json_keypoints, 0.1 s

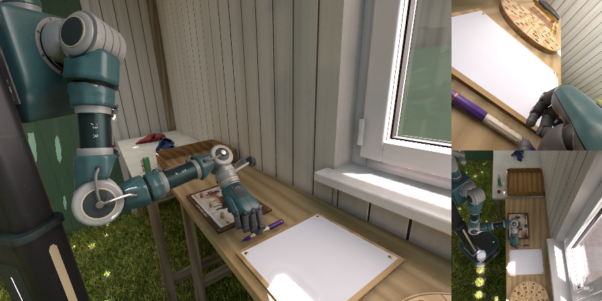R 130 -475 20, -10 -9 -99, -69 -71 14, 8, tips 17 31 106, 18 64 108, 6 44 74, -10 40 66, -22 39 59. Base. Camera -377 -584 422, 91 29 -30, 28 -96 -9
{"arm": {"points": [141.5, -463.6, 138.4, 139.6, -464.9, 17.6, 120.1, -484.8, 21.4], "thumb": [17.2, 30.7, 106.3], "index": [17.9, 63.5, 108.1], "middle": [6.4, 44.0, 73.9], "ring": [-9.9, 40.4, 66.2], "little": [-21.5, 38.8, 59.1]}, "base": [0.0, 0.0, 0.000]}

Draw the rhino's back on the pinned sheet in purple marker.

{"arm": {"points": [142.0, -463.8, 136.2, 140.2, -464.9, 15.4, 120.5, -484.9, 19.2], "thumb": [17.2, 29.7, 106.4], "index": [17.4, 62.9, 108.1], "middle": [6.3, 44.1, 73.7], "ring": [-9.9, 40.5, 66.0], "little": [-21.3, 38.8, 59.2]}}
